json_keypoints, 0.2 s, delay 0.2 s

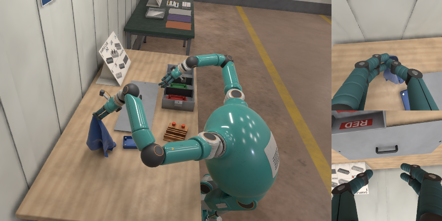R 555 -190 204, 66 24 -71, -34 94 0, 59, tips 0 -39 145, 12 37 146, -12 38 147. L 605 388 282, 69 19 -70, 26 -97 0, 0, tips 0 5 145, 12 -3 148, -12 -5 146. Base. Camera -114 1196 1087, 33 -74 -58, -88 -46 8
{"right": {"points": [475.3, -219.3, 289.0, 568.6, -227.3, 204.1, 541.6, -152.9, 204.3], "thumb": [0.0, -38.7, 145.2], "index": [11.5, 37.4, 146.4], "middle": [-11.5, 37.6, 146.6]}, "left": {"points": [522.4, 365.4, 366.0, 607.4, 378.0, 281.7, 602.2, 397.3, 281.6], "thumb": [0.0, 5.1, 144.5], "index": [11.5, -2.9, 147.6], "middle": [-11.5, -4.6, 146.5]}, "base": [0.0, 0.0, 0.000]}

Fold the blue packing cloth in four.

{"right": {"points": [475.7, -219.7, 288.9, 569.1, -227.8, 204.0, 541.9, -152.9, 204.3], "thumb": [0.0, -38.5, 145.3], "index": [11.5, 37.8, 146.5], "middle": [-11.5, 37.4, 146.7]}, "left": {"points": [541.3, 341.6, 365.4, 626.8, 351.7, 281.3, 622.2, 371.2, 281.3], "thumb": [0.0, -21.7, 126.8], "index": [11.5, 22.2, 132.9], "middle": [-11.5, 17.4, 133.7]}, "base": [-8.7, 7.6, 0.032]}
